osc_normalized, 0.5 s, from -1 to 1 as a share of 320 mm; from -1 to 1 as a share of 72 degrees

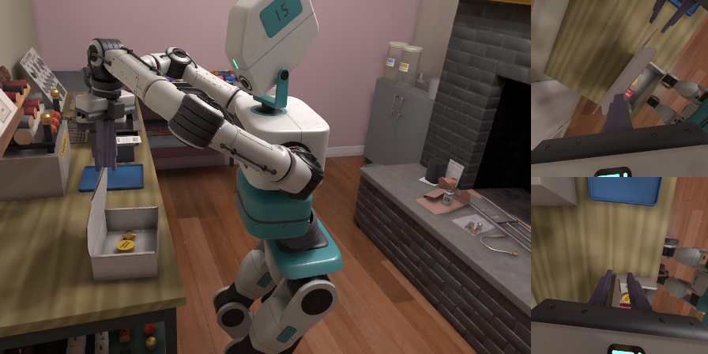R 518 -149 998, 0 10 -99, -100 5 0, 35. L 494 83 1117, 11 -1 -99, -73 -68 -7, 0. Base. Camera 378 1107 1559, -25 -87 -43, -97 24 7

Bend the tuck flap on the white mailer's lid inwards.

[0.002, -0.002, 0.000, 0.000, 0.000, 0.000, 0.46, -0.074, 0.002, -0.123, 0.000, 0.000, 0.000, 1.00, 0.000, 0.000, 0.000]
